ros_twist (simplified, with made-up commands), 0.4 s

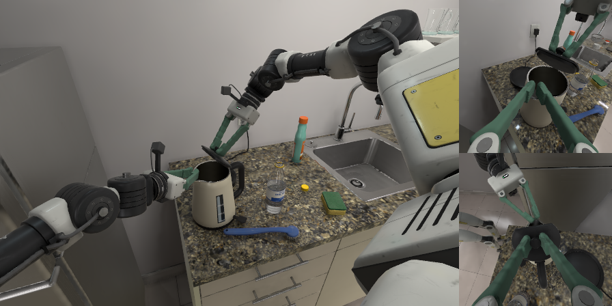R 653 -426 268, 5 68 -73, 100 -8 0, 18. L 660 -329 214, 40 -83 -40, -90 -43 -2, 4. Camera 152 -55 636, 66 -54 -52, -64 -77 0

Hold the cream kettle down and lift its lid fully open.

right_twist: {linear: {x: -0.005, y: -0.063, z: 0.017}, angular: {x: 0.47, y: -0.04, z: 0.00}}
right_gripper: {position: 0.016}
left_twist: {linear: {x: 0.001, y: 0.002, z: 0.000}, angular: {x: 0.00, y: 0.00, z: 0.00}}
left_gripper: {position: 0.007}
